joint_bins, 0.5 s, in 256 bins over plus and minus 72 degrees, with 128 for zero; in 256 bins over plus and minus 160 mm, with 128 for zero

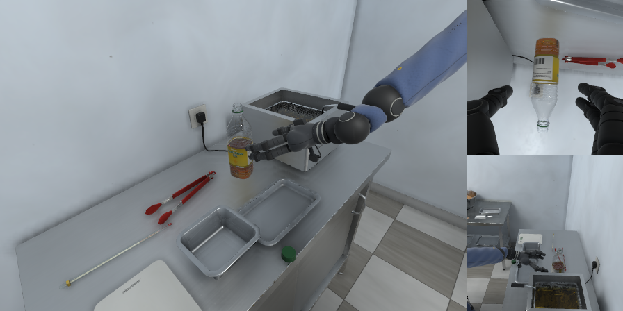R joints 89 42 -124 109 6 -55 15, 934 -155 168, 90 13 -41, -14 99 0, 122, tips 0 -73 177, 15 72 178, -15 72 178. Torso joints 874. Camera 503 351 551, 64 -54 -54, -68 -73 -8

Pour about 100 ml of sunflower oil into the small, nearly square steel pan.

125 123 130 117 127 133 130 178 128 134 127 128 121 128 128 121 128 130
